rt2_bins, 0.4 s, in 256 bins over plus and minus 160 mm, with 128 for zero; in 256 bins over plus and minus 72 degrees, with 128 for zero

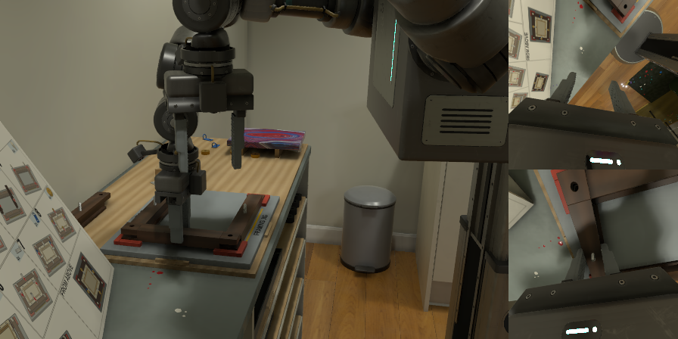R 477 61 47, 0 1 -100, -15 -99 -1, 29. L 399 236 236, 0 0 -100, -96 -28 0, 62. Base. Camera 301 968 472, 5 -95 -32, -100 -5 1

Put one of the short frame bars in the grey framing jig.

0 128 129 125 128 128 128 255 128 128 128 128 128 128 112 128 128 128
